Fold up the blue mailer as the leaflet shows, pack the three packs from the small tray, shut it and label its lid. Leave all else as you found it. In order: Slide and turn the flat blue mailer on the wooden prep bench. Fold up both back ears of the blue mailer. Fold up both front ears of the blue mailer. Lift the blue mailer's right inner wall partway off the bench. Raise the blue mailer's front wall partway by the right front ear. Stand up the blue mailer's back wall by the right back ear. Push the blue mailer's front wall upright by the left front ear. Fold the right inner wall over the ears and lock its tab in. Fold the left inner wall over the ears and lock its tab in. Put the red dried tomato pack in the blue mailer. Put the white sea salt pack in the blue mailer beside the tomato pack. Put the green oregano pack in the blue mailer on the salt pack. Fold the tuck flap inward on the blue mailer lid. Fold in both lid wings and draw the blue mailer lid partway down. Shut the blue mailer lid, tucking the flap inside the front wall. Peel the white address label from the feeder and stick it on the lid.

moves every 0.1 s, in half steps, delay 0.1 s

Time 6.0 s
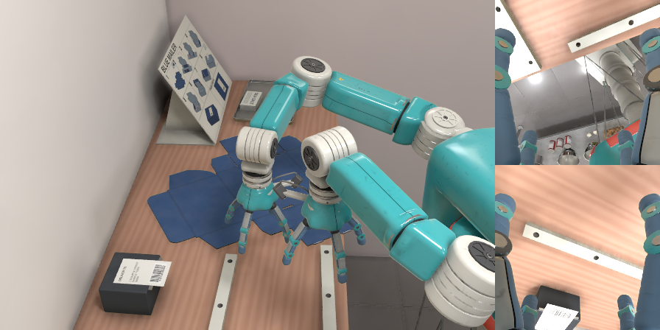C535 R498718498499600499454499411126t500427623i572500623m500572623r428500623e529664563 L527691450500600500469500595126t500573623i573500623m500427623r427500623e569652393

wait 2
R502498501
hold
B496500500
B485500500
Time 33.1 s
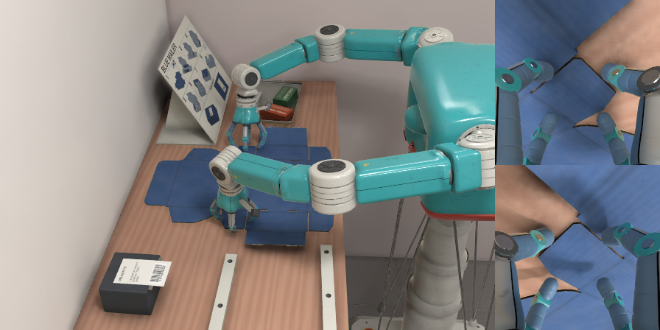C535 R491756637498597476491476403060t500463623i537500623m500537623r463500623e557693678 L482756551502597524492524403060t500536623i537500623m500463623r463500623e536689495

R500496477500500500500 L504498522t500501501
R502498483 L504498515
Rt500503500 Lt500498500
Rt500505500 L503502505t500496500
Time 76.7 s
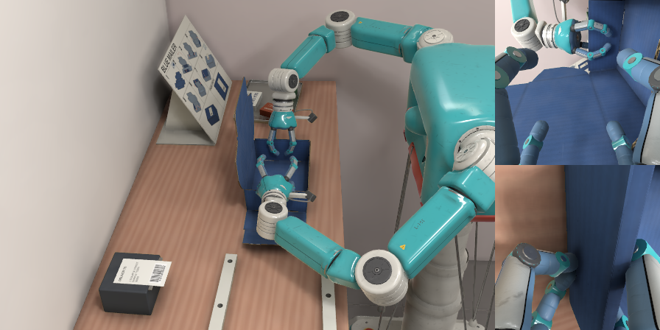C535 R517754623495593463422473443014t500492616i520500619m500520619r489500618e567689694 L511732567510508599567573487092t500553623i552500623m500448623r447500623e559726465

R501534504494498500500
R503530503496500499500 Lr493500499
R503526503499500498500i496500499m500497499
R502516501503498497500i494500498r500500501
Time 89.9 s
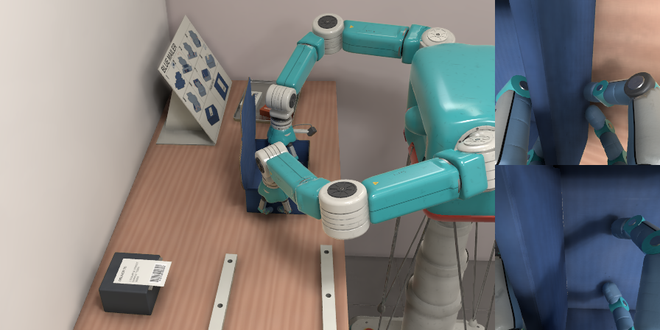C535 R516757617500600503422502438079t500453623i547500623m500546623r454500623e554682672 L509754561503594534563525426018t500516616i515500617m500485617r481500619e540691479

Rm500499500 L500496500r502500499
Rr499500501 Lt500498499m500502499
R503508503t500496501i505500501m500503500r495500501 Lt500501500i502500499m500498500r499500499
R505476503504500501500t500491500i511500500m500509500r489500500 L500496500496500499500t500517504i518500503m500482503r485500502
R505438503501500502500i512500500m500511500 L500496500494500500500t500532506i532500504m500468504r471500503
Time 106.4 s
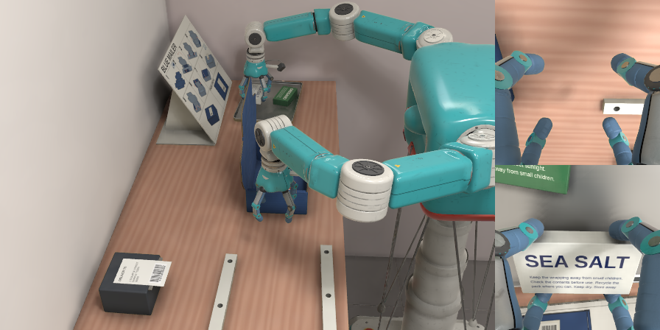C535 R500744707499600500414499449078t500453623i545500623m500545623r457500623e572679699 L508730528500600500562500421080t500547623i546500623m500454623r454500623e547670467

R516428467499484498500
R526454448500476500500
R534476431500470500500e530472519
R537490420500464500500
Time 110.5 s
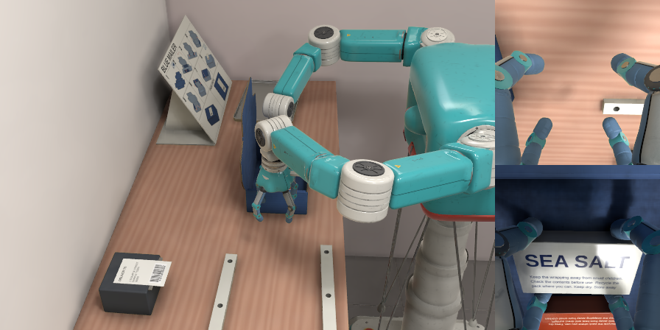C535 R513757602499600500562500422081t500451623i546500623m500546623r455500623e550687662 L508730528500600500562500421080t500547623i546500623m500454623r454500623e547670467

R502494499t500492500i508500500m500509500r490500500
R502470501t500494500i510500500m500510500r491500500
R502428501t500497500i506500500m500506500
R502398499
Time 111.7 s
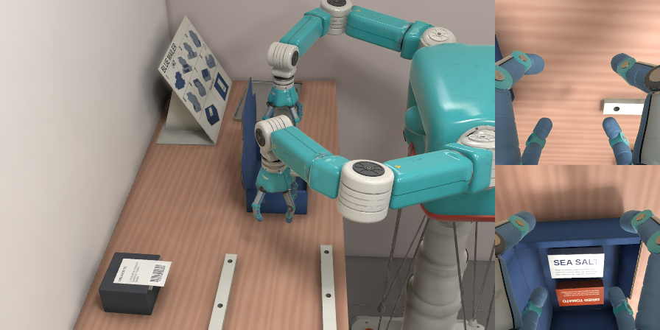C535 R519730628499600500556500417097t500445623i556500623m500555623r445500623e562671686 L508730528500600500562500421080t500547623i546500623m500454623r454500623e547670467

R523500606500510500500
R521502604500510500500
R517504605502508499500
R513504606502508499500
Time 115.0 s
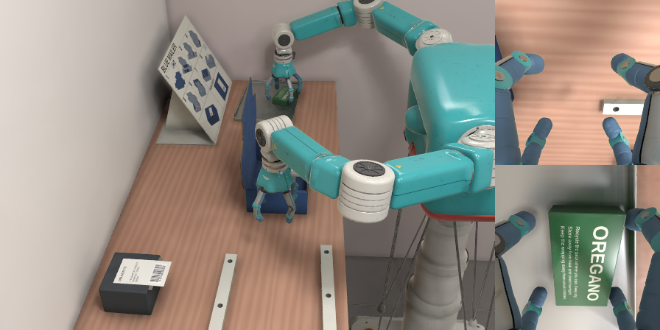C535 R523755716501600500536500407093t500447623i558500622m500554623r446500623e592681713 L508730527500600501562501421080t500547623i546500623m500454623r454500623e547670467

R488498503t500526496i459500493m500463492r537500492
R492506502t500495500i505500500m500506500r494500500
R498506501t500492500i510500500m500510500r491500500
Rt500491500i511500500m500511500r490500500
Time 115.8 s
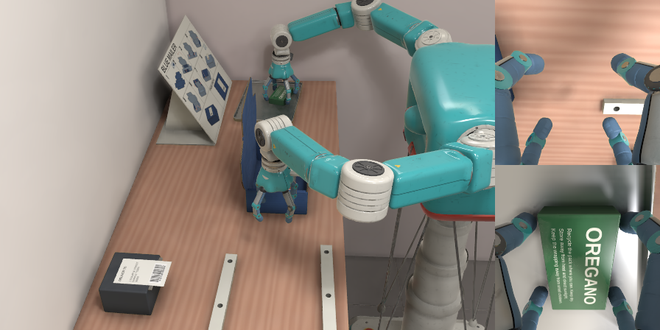C535 R521756716500600500536500407093t500447623i553500623m500554623r447500623e591682713 L508730528500600500562501421080t500547623i546500623m500454623r454500623e547670467

Ri488500500m500488500r512500500
Ri488500500m500488500r512500500
Rt500496500i496500500m500497500r502500500
Rt500501499i490500499m500492499r508500499
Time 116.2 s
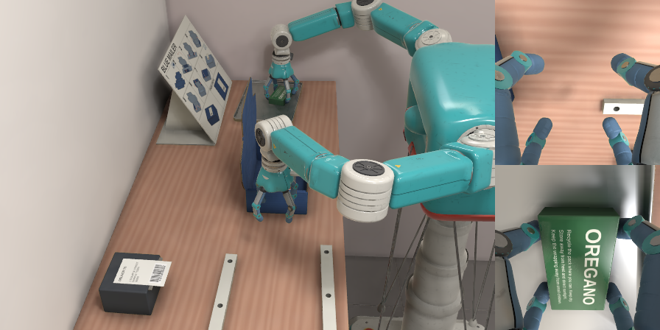C535 R521756716500600500536500407077t500455624i546500623m500546623r455500623e591682713 L508730528500600500562500421080t500547623i546500623m500454623r454500623e547670467

Rt500506499i484500498m500486498r514500498
Rt500508499m500486498r515500498
Ri486499498
Ri487499498r514499498
Ri487499498r514499498
Ri487499498r514499498
Ri487499498r514499498
R500490500i487498498r514498498
R502452499i487498498r514498498
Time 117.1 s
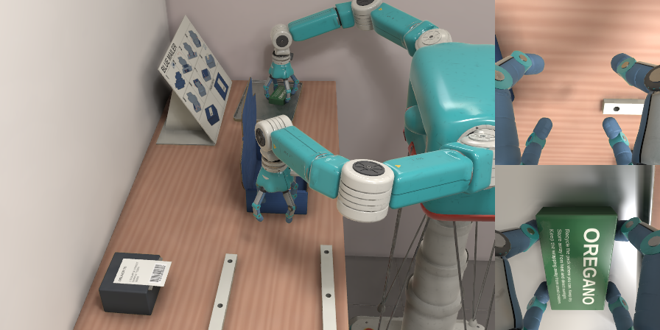C535 R521757717500600500536500407076t500455623i544500623m500545623r455500623e591682713 L508730528500600500562500421080t500547623i546500623m500454623r454500623e547670467

R502412499i487498498r514498498
R502398493i487498498r514498498
R504406483500504500500i487498498r514498498
R505428464500512500500i487497498r514497498e508464498
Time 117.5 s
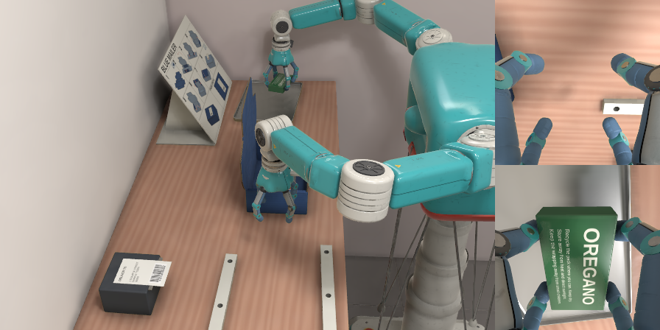C535 R521739715499600500536500407076t500455623i544500623m500545623r455500623e593674713 L508730528500600500562500421080t500547623i546500623m500454623r454500623e547670467

R503450441500518500500i487497498r514497498
R506472418500526500500i487497498r514497498
R506488403500530500500i487497498r514497498
R506494395500532500500i487497498r514497498
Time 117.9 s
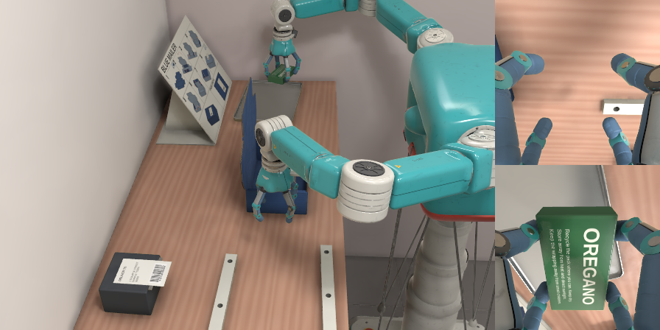C535 R522731701499600500521500402076t500455623i544500623m500545623r455500623e593670712 L508730528500600500562500421080t500547623i546500623m500454623r454500623e547670467

R505496393498534501500i487496498r514496498
R505498393498534501500i487496498r514496498e471492483
R506498395498534499500i487496498r514496498
R506496395498534499500i487496498r514496498
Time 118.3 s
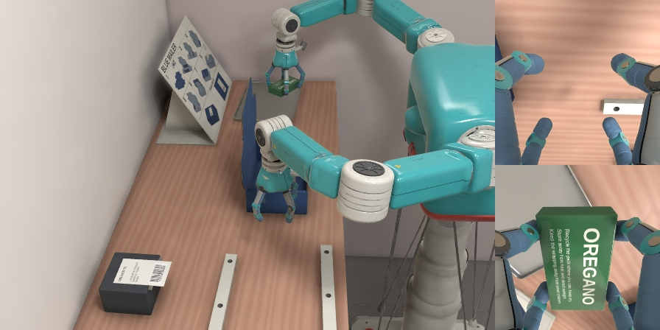C535 R523730678499600500496500400076t500455623i544500623m500545623r455500623e587669709 L508730528500600500562500421080t500547623i546500623m500454623r454500623e547670467

R504496394500534500500t500508499i487496498m499488499r514496498
R500498395500534500500i487496498r514496498
R496498396498534501500i487496498r514496498
R492498397498534501500i487496498r514496498e441496447
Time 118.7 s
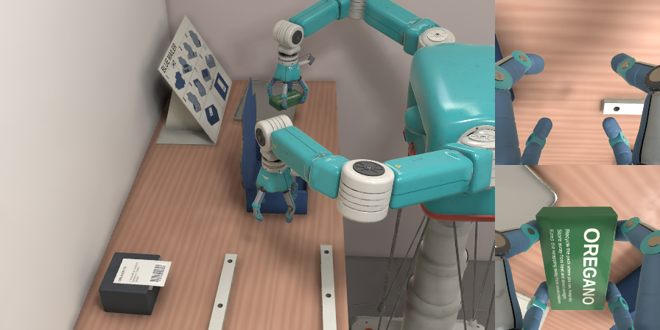C535 R523731655500600500471500404076t500455623i544500623m500545623r456500623e576669701 L508730528500600500562500421080t500547623i546500623m500454623r454500623e547670467

R488500398500534500500i487496498m499488499r514496498
R484502399500534500500i487496499m499488499r514496498
R482502397498534501500i487496499r514496498
R479500396498534501500i487495498m499489499r514495498
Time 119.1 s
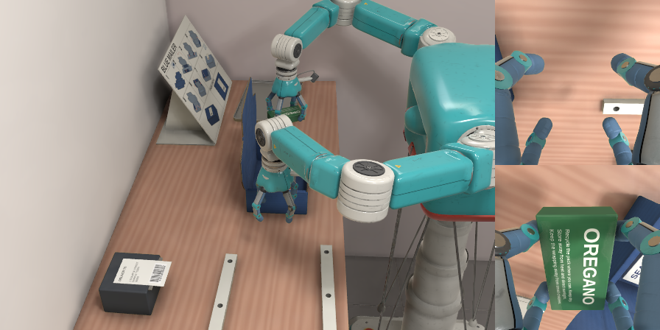C535 R520731633500600500448500415076t500455623i544500623m500545623r456500623e563670687 L508730528500600500562500421080t500547623i546500623m500454623r454500623e547670467

R480500398498534501500i487495498m499489499r514495498e449500416
R480502398500534500500i487495498m499489499r514495498
R482508406500532500500i487495498m499489499r514495498
R487532427498524501500i487495498m499489499r514495498
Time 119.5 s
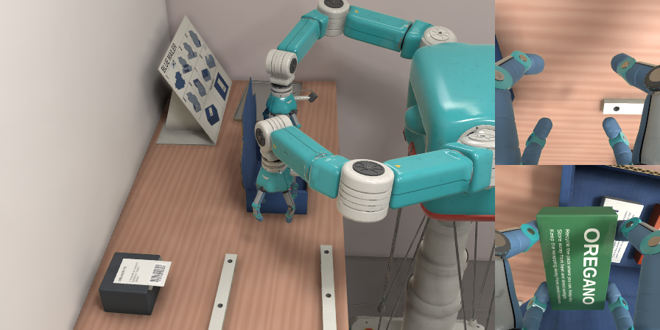C535 R515732610500600500428500430076t500455623i544500623m500545623r456500623e553671668 L508730528500600500562500421080t500547623i546500623m500454623r454500623e547670467

R490556455499514502500i487495498m499489499r514495498
R497568480501508502500i487495498m499489499r514495498
R501566496t500509499i487495498m499489499r514495498
R502550499i487495498m499490499r514495498e497526497
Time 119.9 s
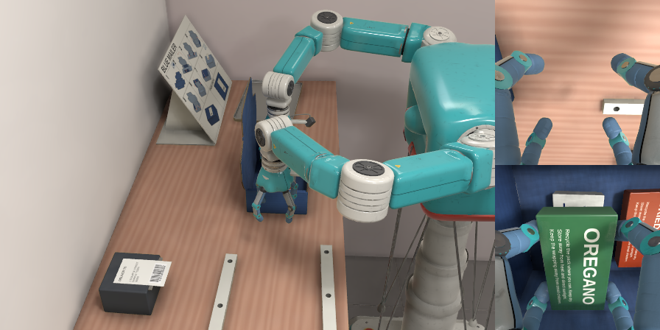C535 R513743602500600500422500438076t500455623i544500623m500545623r456500623e551677662 L508730528500600500562500421080t500547623i546500623m500454623r454500623e547670467

R502532501i487495498m499490499r514495498e497514495
R502514499i487495498m499490499r514495498 Le501494502
Ri487494498m499490499r514494498
Ri487494498m499490499r514494498
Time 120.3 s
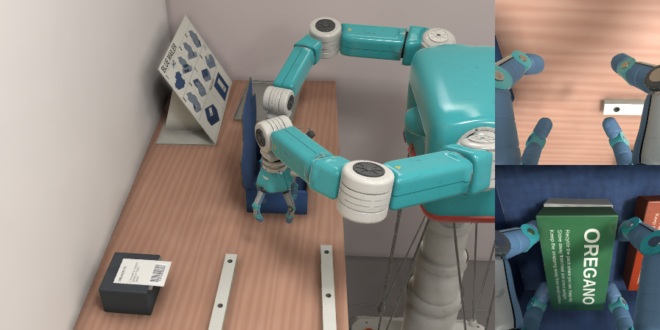C535 R513751602499600500422500438076t500455623i544500623m500545623r456500623e550680661 L508730528500600500562501421080t500547623i546500623m500454623r454500623e547669467

Ri487494498m499490499r514494498
Rt500507500i490497499m499492500r511497499
Rt500502500i497499500m500497500r504499500
R500496500t500499500i501500500m500501500r499500500
R500494500t500498500i502500500m500502500r498500500
R502494499t500497500i503500500m500503500r497500500
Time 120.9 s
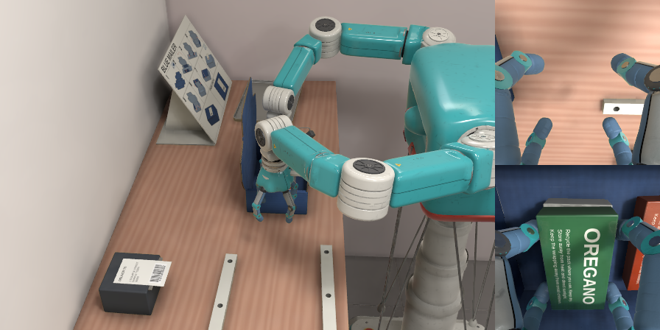C535 R513751602499600500422500438079t500454623i546500623m500546623r454500623e550680661 L508730528500600500562500421080t500547623i546500623m500454623r454500623e547669467

Rt500496500i504500500m500504500r496500500
R502490499t500491500i510500500m500509500r490500500
R502468499t500493500i508500500m500507500r492500500
R502448499t500496500i505500500r495500500
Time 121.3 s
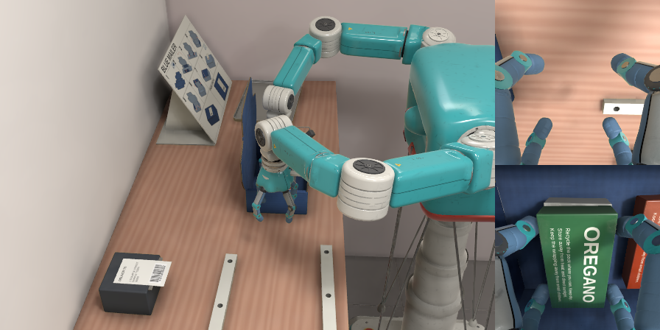C535 R513751602499600500422500438089t500449623i551500623m500551624r449500623e550680662 L508730528500600500562500421080t500547623i546500623m500454623r454500623e547669467

R502462501i501500500
R502484501
hold
hold
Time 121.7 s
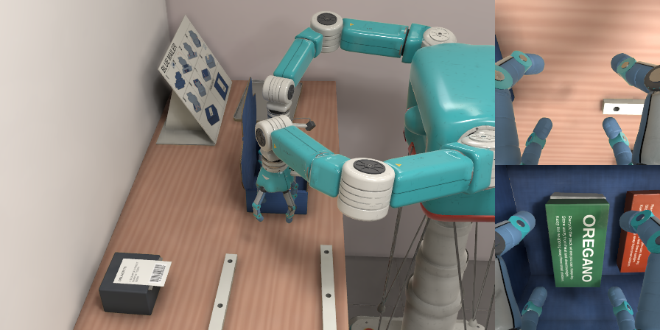C535 R513744602499600500422500438097t500445623i555500623m500555623r445500623e551676662 L508730528500600500562500421080t500547623i546500623m500454623r454500623e547669467

hold
R502490499e501508502 L502490499e498506499
R502478499e501510504 L502476499e496508499
R502466499e501500504 L502464499e498496499
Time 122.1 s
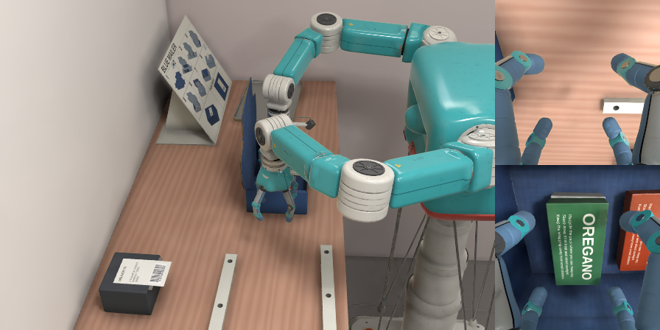C535 R513741602499600500422500438097t500445623i555500623m500555623r445500623e551677663 L508728528500600501562501421080t500547623i546500623m500454623r454500623e547670466

R502454499e501490504 L502454499e498486499
R502442499e502482501 L502444501e498480501
R502446501e502478501 L502446501e499476502
R502458501e502478499 L502456499e499476502
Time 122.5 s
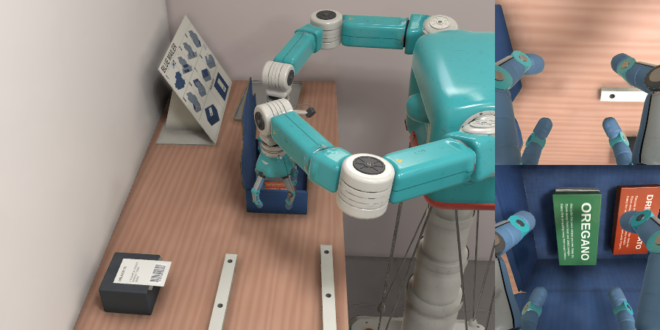C535 R513731602499600500422499438097t500445623i555500623m500555623r445500623e551673663 L508717528500600501562501421080t500547623i546500623m500454623r454500623e547666466

R502460499e502476499 L502458499e498476501
R501456498e501474498 L502456499e499472502
R504454499e502474499 L502454499e499472502
R502454501e502472499 L502454499e499472502
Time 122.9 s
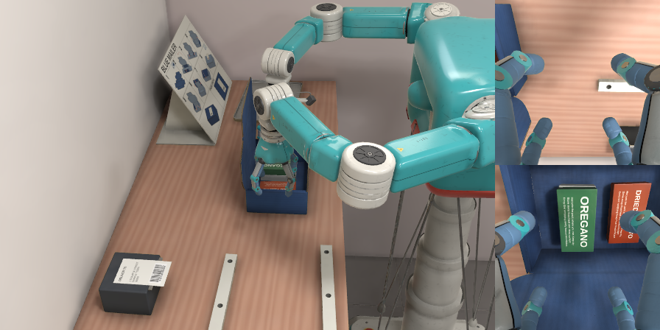C535 R513722602499600500422500438097t500445623i555500623m500555623r445500623e552668663 L508708528500600500562500421080t500547623i546500623m500454623r454500623e546660466

R502452499e502472499 L502452499e499470502
R502456499e501476498 L502456499e499474502
R502458499e501478498 L502456499e499476502
R502460499e501482498 L502460499e499480502
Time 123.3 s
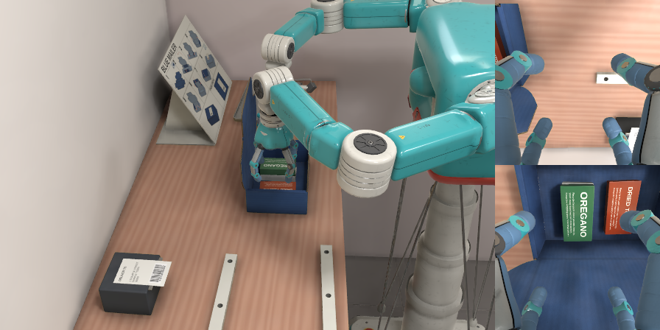C535 R513714602499600500422500438097t500445623i555500623m500555623r445500623e552663663 L508700528500600501562500421080t500547623i546500623m500454623r454500623e546655467

R502470501e503490497 L502472501e499488502
Re503500497 L502486501e499498502
Le499502502
Re499506498 Le500504500
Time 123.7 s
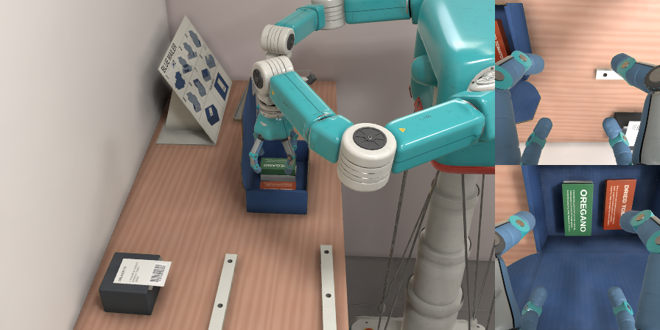C535 R513709602499600500422499438097t500445623i555500623m500555623r445500623e552662662 L508696528500600500562500421080t500547623i546500623m500454623r454500623e546653467

R502494499
R502492499500500500500
R504496499t500503500i498500500m500498500r502500500 Lt500498500i497500501m500503501r502500500
R504480501t500512500i489500500m500490500r510500500 L500500500503510505500t500489500i489500501m500511501r511500500
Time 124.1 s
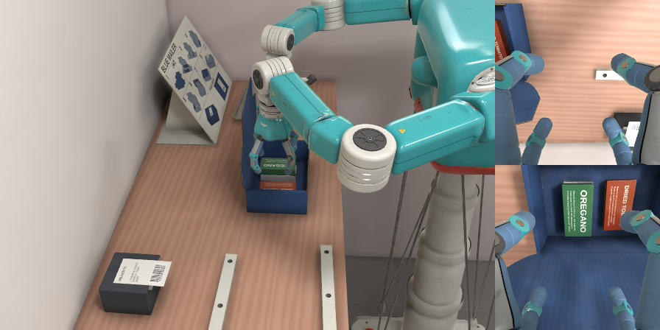C535 R513709602499600500422500438097t500445623i555500623m500555623r445500623e552661662 L508696528500600500562500421080t500547623i546500623m500454623r454500623e546653467

R505460503501500502500t500512500i488500500m500489500r511500500 L494506500509522512500t500488500i488500500m500512500r512500500
R507450502499500504500i488500500m500489500r511500500 L491510498512528513500t500488500i488500500m500512500r512500500
R509448502499500504500t500504500i488500500m500488500r512500500 L492510500512530513500t500487500i487500500m500513500r513500500
R507448504501500504500t500503500i488500500m500488500r512500500 L490510501512530515500t500492499i492500499m500508499r508500499
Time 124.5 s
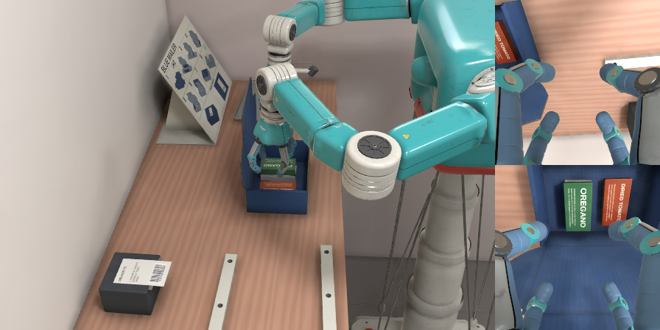C535 R514700603497600500422498438071t500457623i541500623m500542624r458500623e552657664 L505698528492599509545512411050t500531624i532500624m500468624r468500624e549655463

R507450504501500504500t500506500i488500500m500488500r512500500 L490512501512530515500t500488496i483500494m500517494r517500494
R507450504501500504500t500512500i488500500m500487500r513500500e500462506 L490512501512530515500t500496500i495500500m500505500r505500500
R507448502501500504500t500512500i494500500m500489500r511500500e501452510 L490512501512530515500t500491497i488500496m500512496r512500496
R503452503501500504500t500512500i494500500m500494500r506500500e501456504 L492512500512530515500t500502501i504500502m500496502r496500502
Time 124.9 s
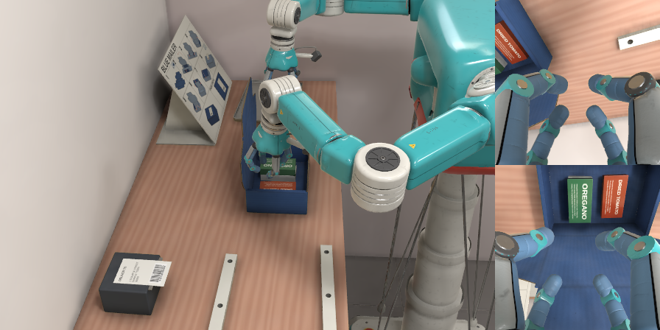C535 R515691603495600501422496438050t500466623i529500623m500529624r471500624e552652665 L503701528485597519525522406031t500523622i521500621m500479621r478500621e551658460

R497458505t500503499i495500498m500495498r505500498 L492512500512530515500t500502502i503500502m500497502r497500502
R489466505501500502500t500510496i481500493m500482493r518500493 L489510499512528513500t500504502
R483472505t500502499i498500499m500497499r503500499 L488512501512528513500t500501501i502500501m500498501
R474478505t500509497i491500496m500490496r510500496 L488512501512530515500
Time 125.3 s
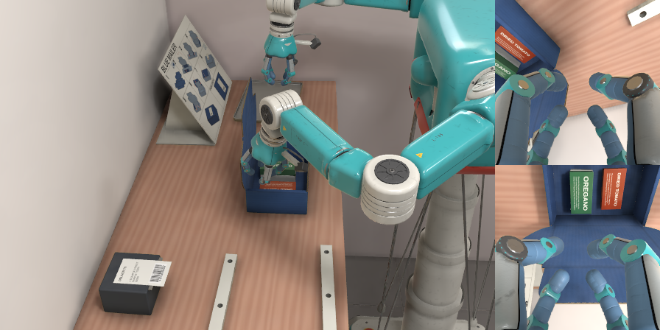C535 R513683604493600501422495438027t500477621i517500620m500517620r483500620e552645665 L500704529480593532501532405034t500524623i523500623m500477623r477500623e555661455

R466484505499500502500t500497502i507500503m500508503r492500503 L490512501512530515500
R460490504t500499501i500500501m500501501r499500501 L489512499512530515500
R458494505t500497502i507500503m500508503r492500503 L489512499512530515500
R456496505 L488512501512530515500
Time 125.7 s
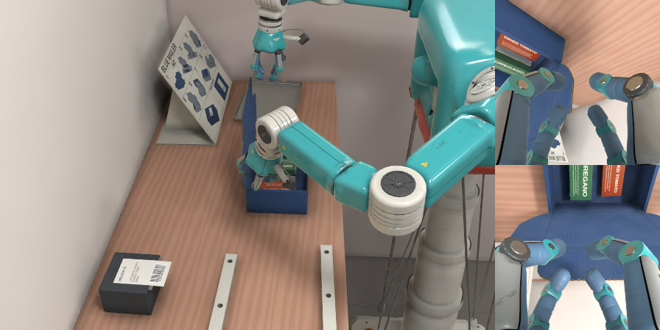C535 R504680606492600500422494438029t500477622i520500622m500520622r480500622e551642661 L497708529479586546472540413034t500524623i523500623m500477623r476500623e559667452

R458498505 L488512501512528513500
R466502505 L490512501512530513500
R478508504 L490512501512530515500
R490516501 L488512501512530515500
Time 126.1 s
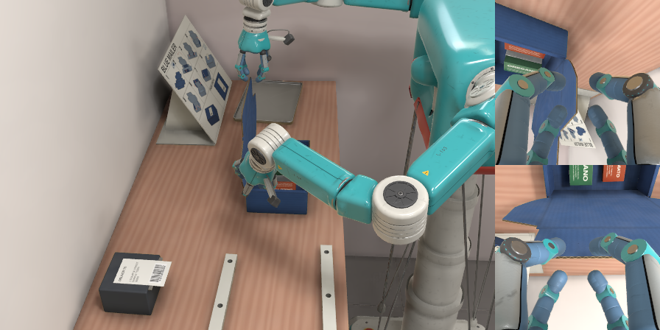C535 R496681606492600500422494438034t500476623i523500623m500524623r477500623e551642657 L494711529481580557452543423034t500524623i523500623m500477623r476500623e560671453

R498522501 L488512501512530515500
R502524501 L488512501512530515500
R504522501 L488512501512528513500
R502512499 L494506500509520510500
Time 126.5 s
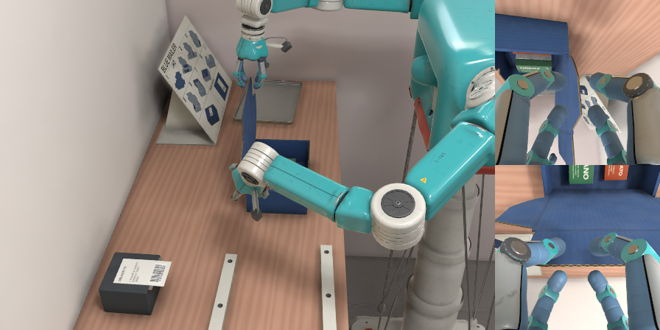C535 R495687607492600501422494438034t500476623i524500623m500524623r476500623e550645657 L491714530488571569431544443034t500524623i523500623m500477623r476500623e560678456

R502502499 L500500500
hold
hold
R502502501t500502500i498500500m500498500r502500500
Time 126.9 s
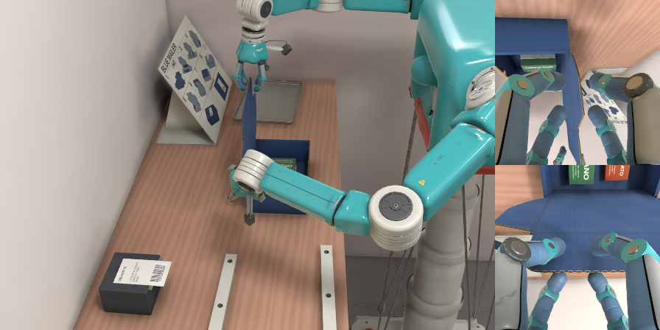C535 R495688606492600501422494438034t500476623i524500623m500524623r476500623e550646657 L491714530489570571427543446034t500524623i523500623m500477623r476500623e560679457

R502506499t500504500i496500500m500495500r504500500
R502508499502498501500r505500500
R504506499t500504500i496500500m500495500r505500500
R504504499t500504500i496500500m500495500r505500500
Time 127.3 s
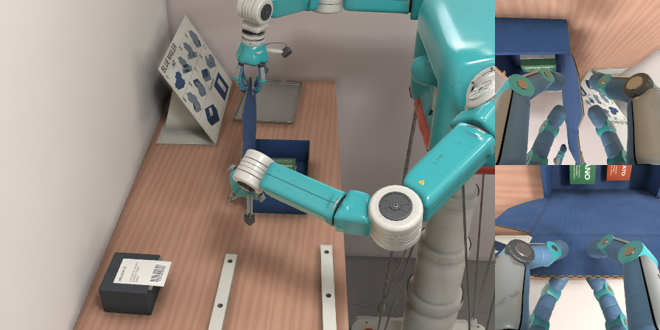C535 R495689607491600501422494437026t500480623i520500623m500520623r480500623e550647657 L491715530489570571428543446034t500524623i523500623m500477623r476500623e560679457

Rt500504500i496500500m500495500r505500500
Rt500504500i496500500m500495500r505500500
Rt500504500i495500500m500495500r505500500
Rt500504500i495500500m500494500r505500500
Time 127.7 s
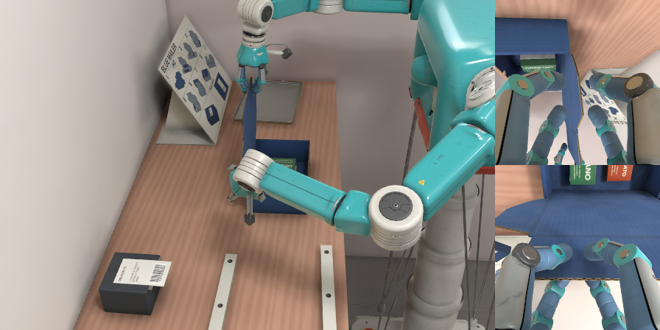C535 R495690606491600501422494437015t500486623i515500623m500514624r486500623e550647657 L491714530489570571428543446034t500524623i523500623m500477623r476500623e560679457

R504496501501500504500t500504500i495500500m500494500r505500500
R510496499502500516500t500504501i495500500m500494500r506500500
R516498500503500528500t500504500i495500500m500493499r506500500
R520500499502500532500t500499500i495500500m500498499r502500499e512496545
